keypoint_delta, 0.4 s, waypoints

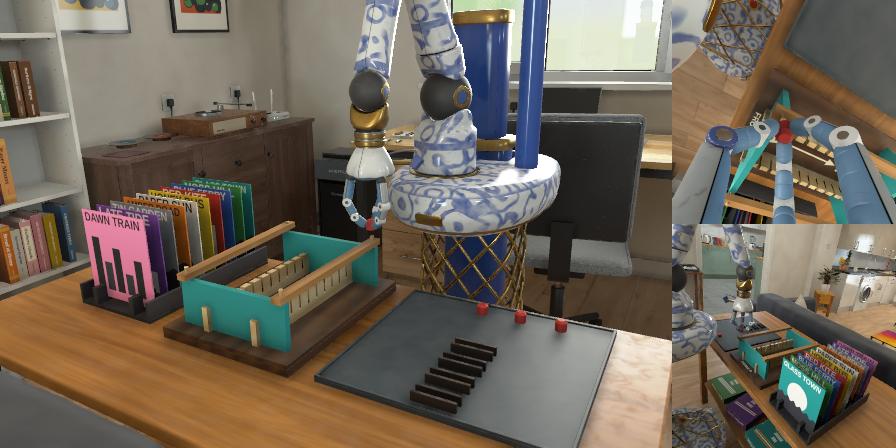R 58 339 1103, 0 100 -1, -53 0 -85, 14, tips 0 -14 146, 14 8 146, -14 8 146. Base. Camera 502, -1 30 95, 100 4 0

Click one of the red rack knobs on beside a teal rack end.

R502508501491500488506500513t500511495i486492492m514492492 B500500500
